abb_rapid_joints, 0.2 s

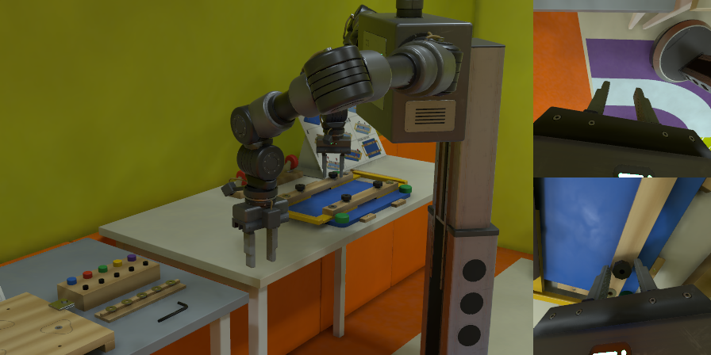R joints 61 105 -123 125 -32 -23 16, 114 -545 59, 0 0 -100, 98 -21 0, 42. L joints 98 50 -122 113 -64 -5 -88, 449 361 143, 0 0 -100, -85 -53 0, 43. Torso joints 847. Base. Camera 602 1794 727, -11 -96 -28, -99 12 0
T_ROB_R: MoveAbsJ [61.3,105.1,-122.9,124.7,-31.7,-23.1,16.1], vmax, fine, tool0;
T_ROB_R: g_MoveTo 41.8;
T_ROB_L: MoveAbsJ [98.0,50.1,-122.2,113.0,-64.1,-5.3,-87.9], vmax, fine, tool0;
T_ROB_L: g_MoveTo 42.8;
Set_torso [847.1];
Set_base [0.0,0.0,0.0];

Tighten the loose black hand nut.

T_ROB_R: MoveAbsJ [64.9,104.2,-127.5,123.2,-30.4,-23.3,-17.5], vmax, fine, tool0;
T_ROB_L: MoveAbsJ [96.7,49.8,-122.5,112.2,-63.1,-6.2,-88.5], vmax, fine, tool0;
Set_torso [857.4];
